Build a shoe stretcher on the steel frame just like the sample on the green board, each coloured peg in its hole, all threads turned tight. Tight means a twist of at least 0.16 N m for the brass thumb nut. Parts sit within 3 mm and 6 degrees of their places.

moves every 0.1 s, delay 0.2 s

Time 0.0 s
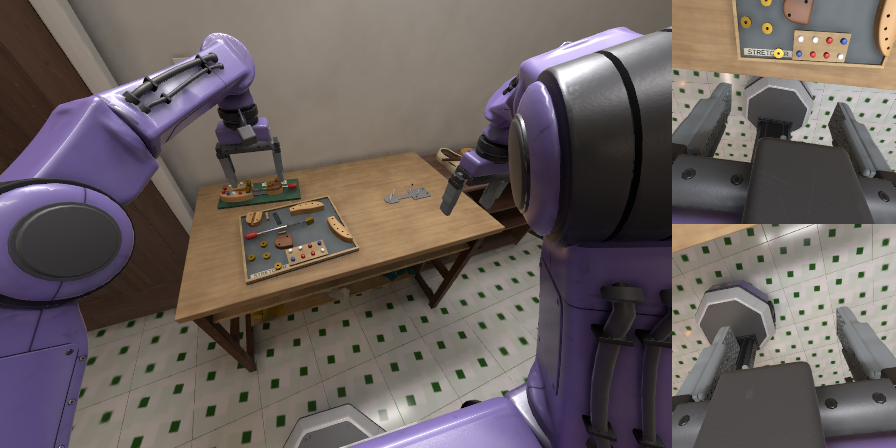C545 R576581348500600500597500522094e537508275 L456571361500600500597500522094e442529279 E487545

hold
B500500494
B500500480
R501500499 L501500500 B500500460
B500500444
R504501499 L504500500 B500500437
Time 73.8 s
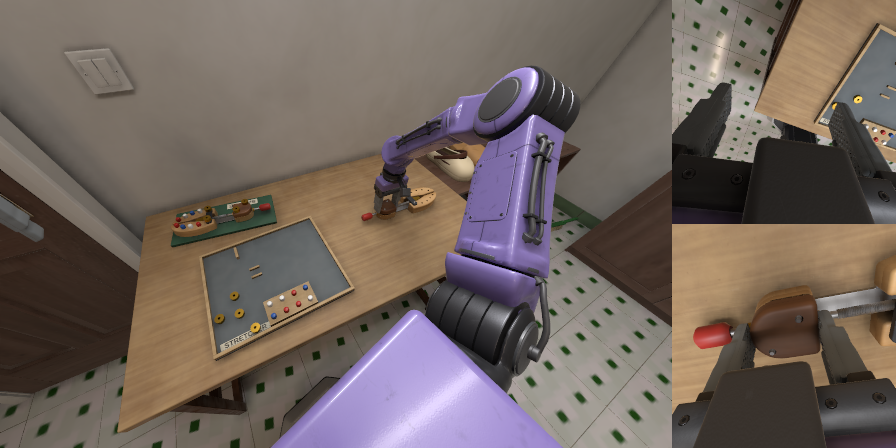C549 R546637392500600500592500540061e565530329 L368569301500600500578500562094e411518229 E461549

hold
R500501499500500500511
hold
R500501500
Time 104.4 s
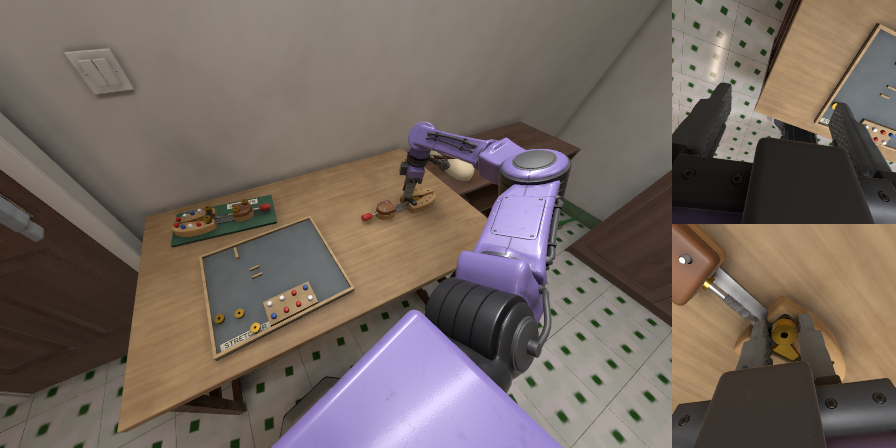C549 R568634408500600500494500600029e589559330 L368569301500600500578500562094e411518229 E461549

R500500499500424500500
R500500500500424500500
R500500500500428500500
R500500500500448500500
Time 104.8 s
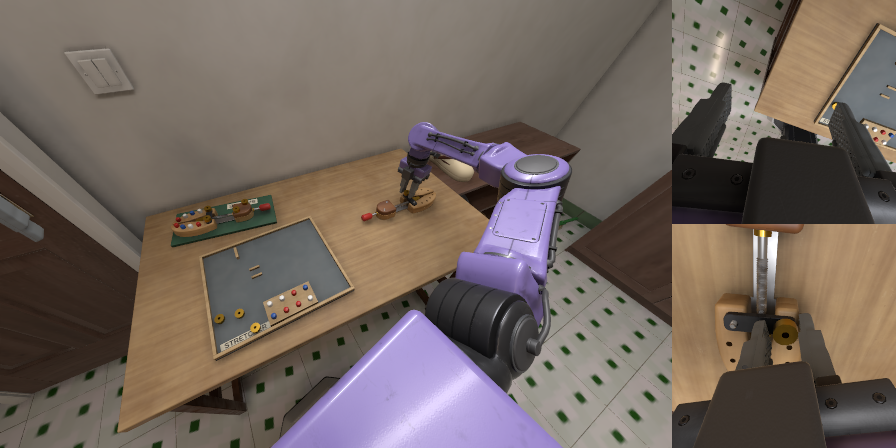C549 R568634408500600500420500561029e590561329 L368569301500600500578500562094e411518229 E461549

hold
R500500500500490500500
hold
hold
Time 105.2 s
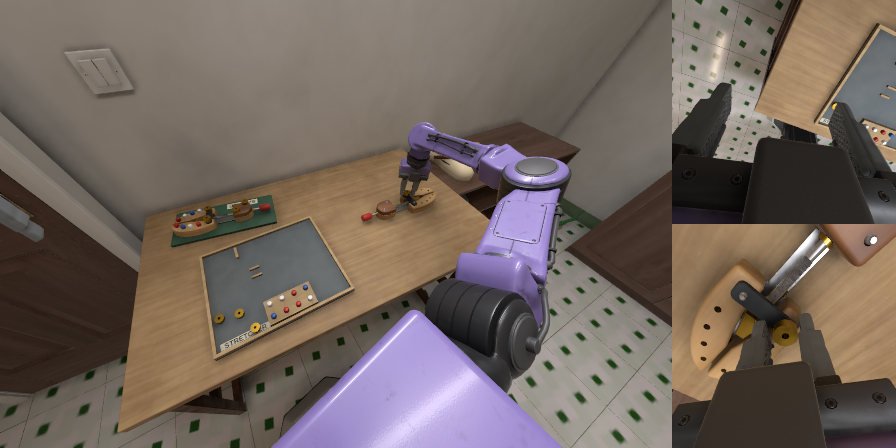C549 R568635408500600500402500519029e590562329 L368569301500600500578500562094e411518229 E461549

hold
R500499500500500500471
hold
hold
hold
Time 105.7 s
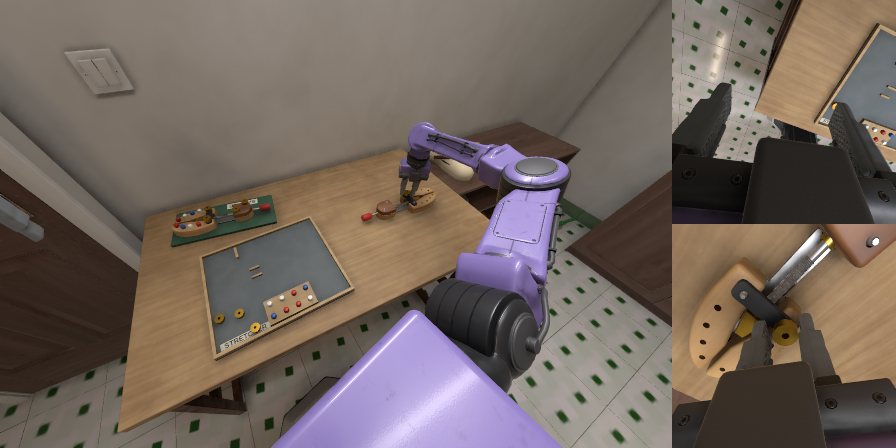C549 R568635408500600500402500519022e590562329 L368569301500600500578500562094e411518229 E461549

R500499500500513500500
R500500500501534500500
R500500500501555500500e501499499
R500500500500567500500
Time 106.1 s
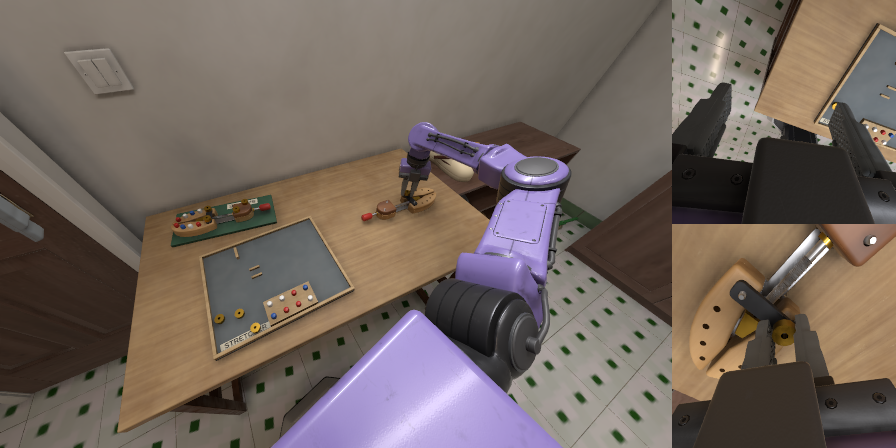C549 R568635408500600500405500530022e590562329 L368569301500600500578500562094e411518229 E461549

R500501500500572500500
R500501500500573500500
R500501500500573500500e497495502
R500502500500572500500
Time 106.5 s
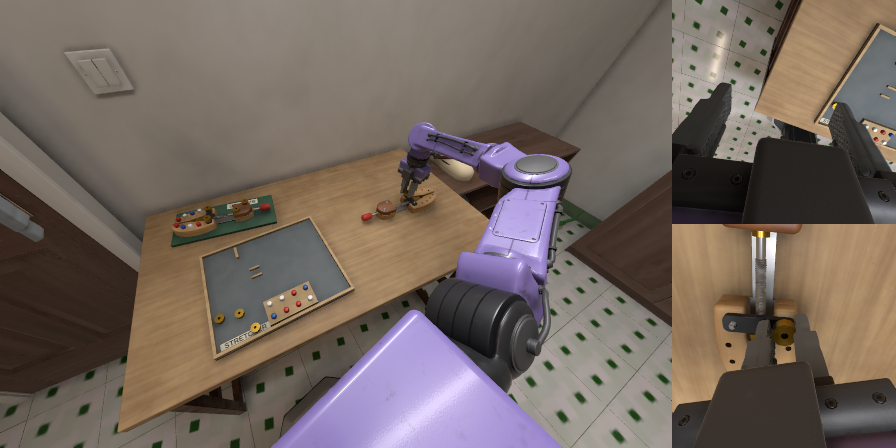C549 R568635408500600500453500588022e589560330 L368569301500600500578500562094e411518229 E461549

R500502500500572500500
R500502500500573500500
R500502500500573500500e495490501
R500502500500573500500
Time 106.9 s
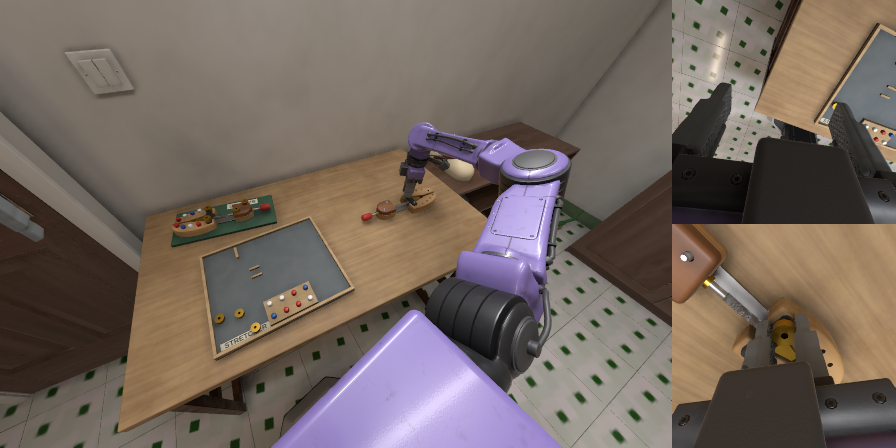C549 R568635409500600500532500595022e588558330 L368569301500600500578500562094e411518229 E461549

R500502500500572500500
R500502500500572500500
R500502500500573500500e489485503
R500502500500573500500
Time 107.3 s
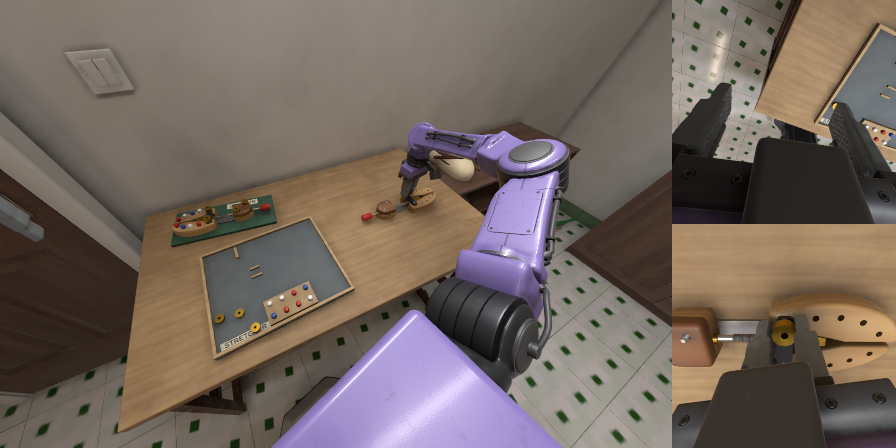C549 R568635409500600500591500541022e586553331 L368569301500600500578500562094e411518229 E461549

R500502500500573500500e488486503
R500502500500572500500
R500502500500569500500
R500502500500563500500e484487504
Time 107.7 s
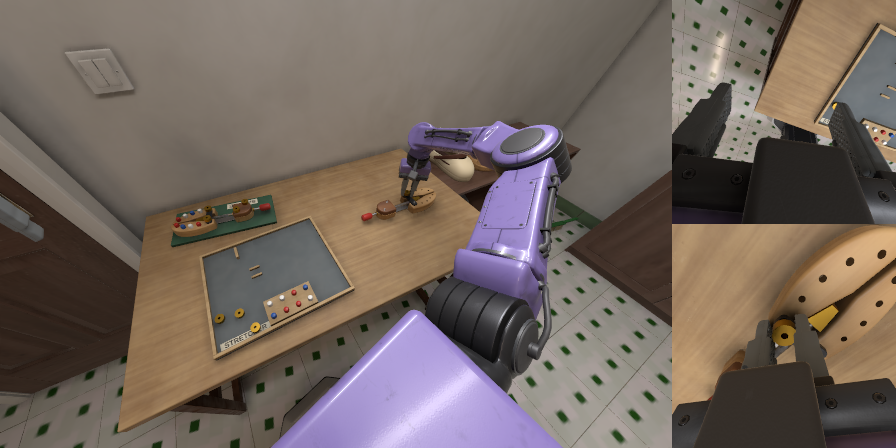C549 R568635409500600500592500461022e582548332 L368569301500600500578500562094e411518229 E461549

R499502500500554500500
R499502500500542500500
R499502500500529500500
hold
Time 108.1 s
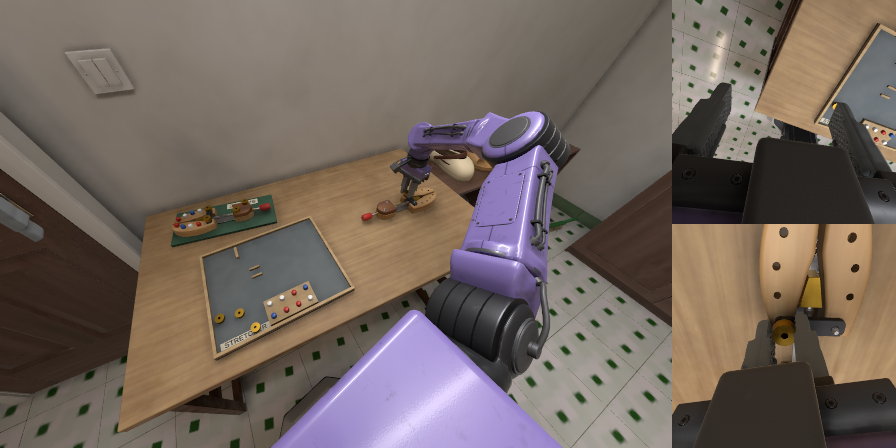C549 R568635409500600500549500413022e577544333 L368569301500600500578500562094e411518229 E461549

R500501500
hold
R500501500500500500500
hold
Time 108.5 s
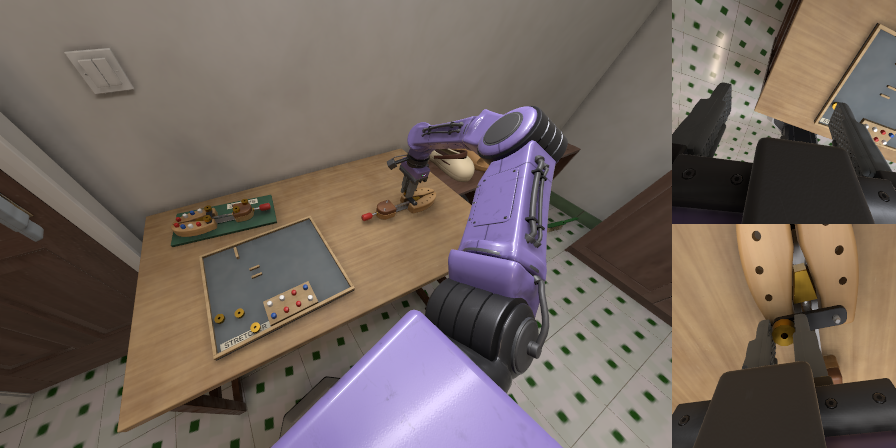C549 R568635408500600500537500407020e575543333 L368569301500600500578500562094e411518229 E461549

hold
R500501500500504500500
R500501500500508500500
R500501500500512500500
R500501500500513500500
hold
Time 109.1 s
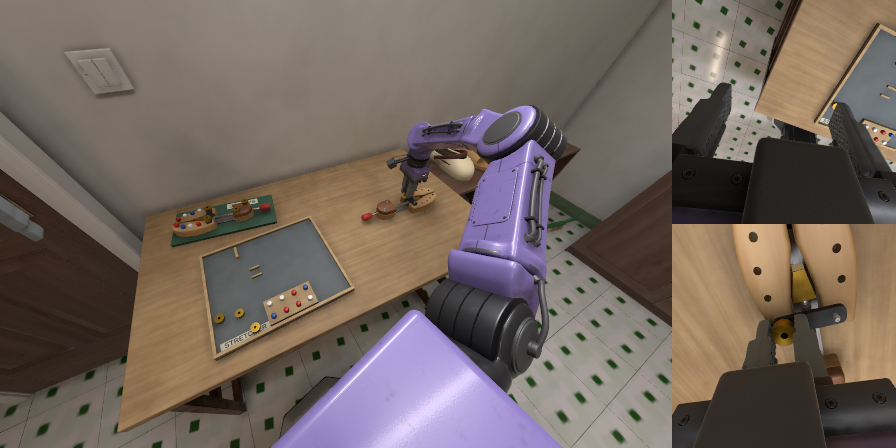C549 R568635408500600500531500405020e575543333 L368569301500600500578500562094e411518229 E461549

hold
R500501500500502500500
hold
hold
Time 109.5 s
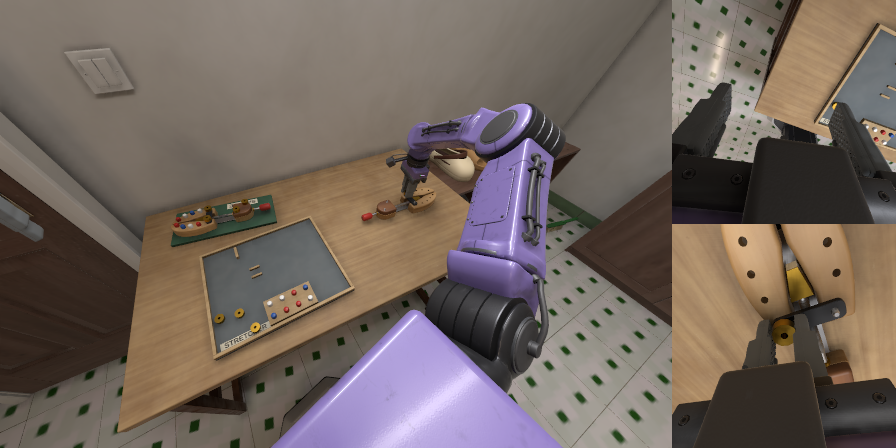C549 R568635408500600500523500403020e574542333 L368569301500600500578500562094e411518229 E461549

hold
R500501500500508500500e501501500
R500501500500515500500
R500501500500521500500
R500501500500522500500
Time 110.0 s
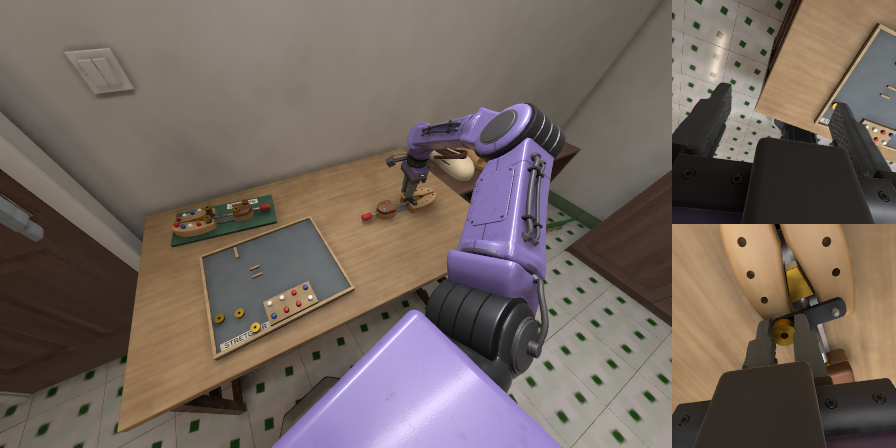C549 R568635408500600500519500402020e574542333 L368569301500600500578500562094e411518229 E461549

R500501500500516500500
hold
hold
hold
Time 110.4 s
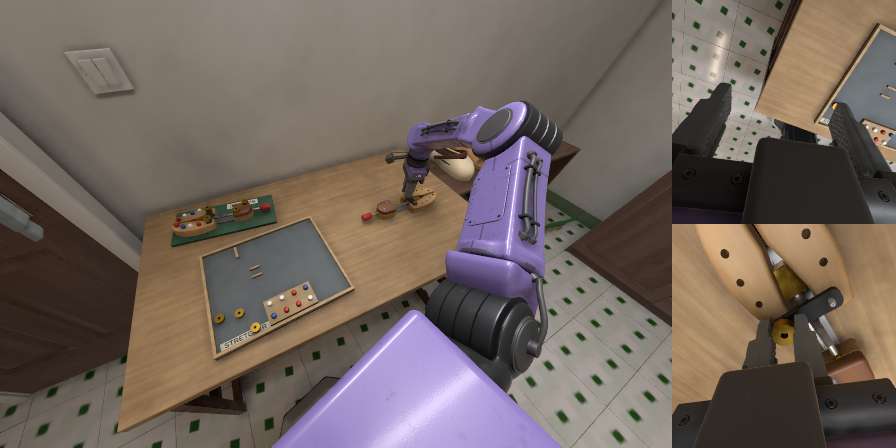C549 R568635408500600500499500400020e572541334 L368569301500600500578500562094e411518229 E461549

R500501500500501500510
R500501500500501500508
hold
hold
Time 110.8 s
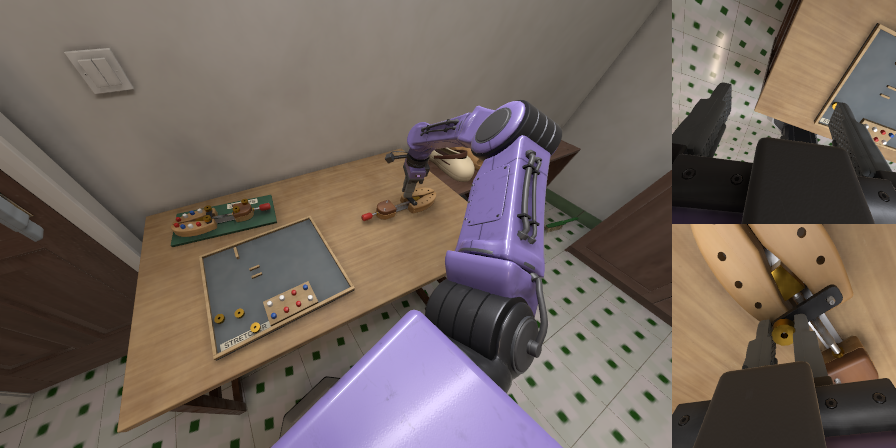C549 R568635408500600500497500400030e572541334 L368569301500600500578500562094e411518229 E461549

hold
hold
hold
hold
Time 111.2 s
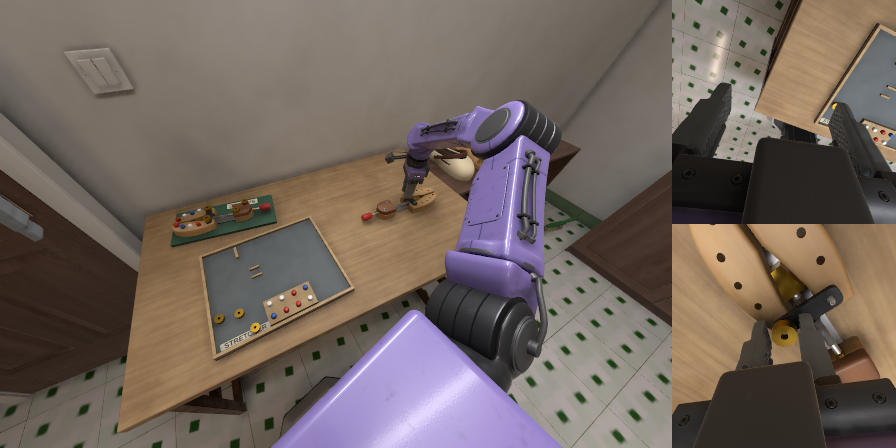C549 R568635408500600500497500400028e572541334 L368569301500600500578500562094e411518229 E461549

R500490500
R499481498
R489475491500497500500
R477476480500493500500e502475485
R461483467499484500500
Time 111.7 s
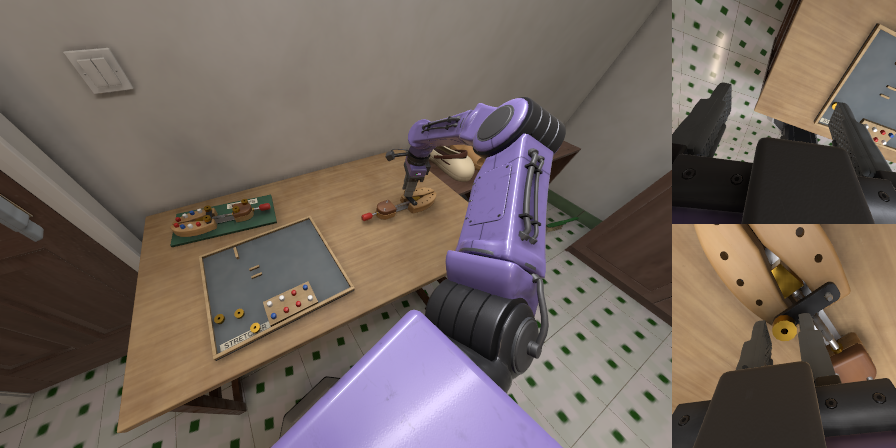C549 R567631408500600500497500400028e572538332 L368569301500600500578500562094e411518228 E461549

R448490456499477500500
R440496449499471500500e496470480
R437498447500468500500e495474482
R436499446500465500500e495479485
